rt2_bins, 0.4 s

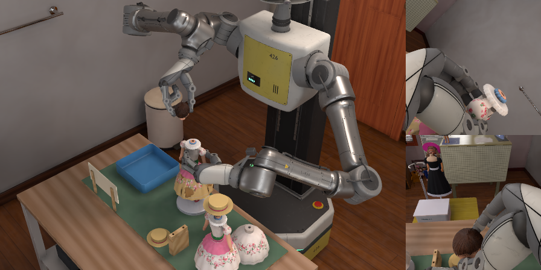R 631 94 385, 22 52 -82, 92 -40 0, 22, tips 14 22 134, 16 72 135, 7 49 68, -11 47 60. L 607 120 225, -29 -95 -7, -96 30 0, 26, tips 15 -28 134, 26 -71 135, 7 -70 135, -11 -47 60. Base. Camera 1463 1016 1239, -56 -56 -61, -70 71 -1

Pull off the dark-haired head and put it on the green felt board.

0 166 105 123 127 127 184 239 128 126 128 128 129 128 128 128 128 128 128 128 128 128 169 128 128 128 229 128 129 129 128 128 128 128 128 129 128 128 128 128 128 128
